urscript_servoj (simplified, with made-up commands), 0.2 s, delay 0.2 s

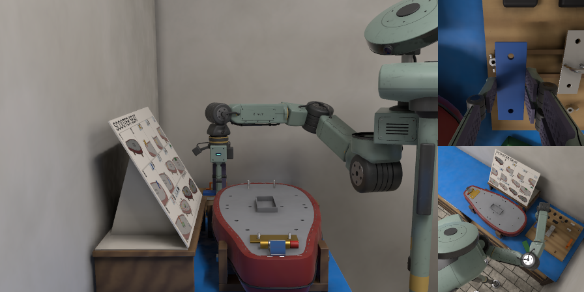R joints 57 110 -83 102 -69 93 26, 709 -23 84, 0 0 -100, 35 -94 0, 35. Torso joints 556. Base. Camera 134 1350 451, 38 -91 -15, -92 -38 -2
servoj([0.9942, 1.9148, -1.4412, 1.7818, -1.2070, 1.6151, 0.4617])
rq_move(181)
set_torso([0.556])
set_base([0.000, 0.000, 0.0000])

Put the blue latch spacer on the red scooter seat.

servoj([1.0387, 1.9858, -1.2445, 1.8902, -1.0660, 1.7218, 0.6033])
rq_move(205)
